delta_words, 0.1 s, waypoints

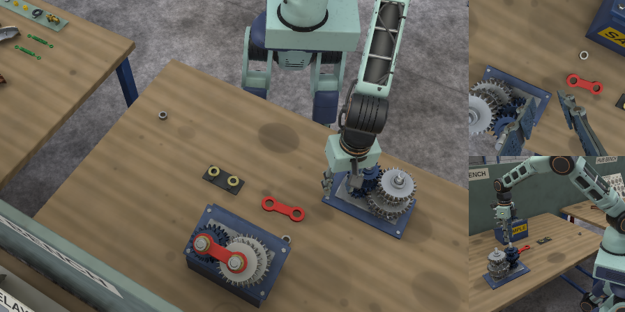R 242 967 514, 1 100 0, -98 1 -18, 42. Base. Camera 1131, 0 85 52, 100 0 0

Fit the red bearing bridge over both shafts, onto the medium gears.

R left 23 down 12 away 2 ccw 13 B500500500
